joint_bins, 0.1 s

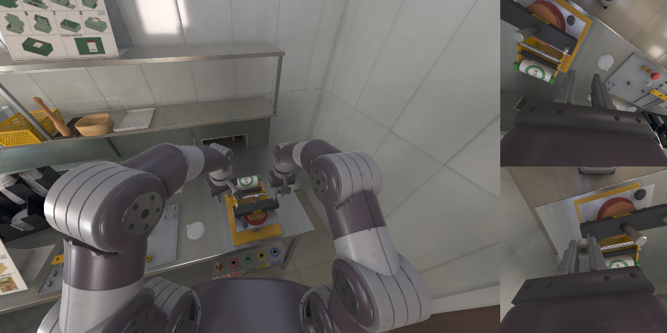R joints -10 8 40 79 -1 53 -1, 460 -121 308, 2 -1 -100, -20 98 -1, 21. L joints -18 -7 32 99 -9 49 56, 400 103 366, 14 7 -99, -54 84 -2, 32. Torso joints 852. Base. Camera 24 0 882, 72 0 -69, 0 -100 0

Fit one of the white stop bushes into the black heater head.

127 129 127 127 128 129 128 0 143 121 130 138 134 127 124 86 128 128 128 128
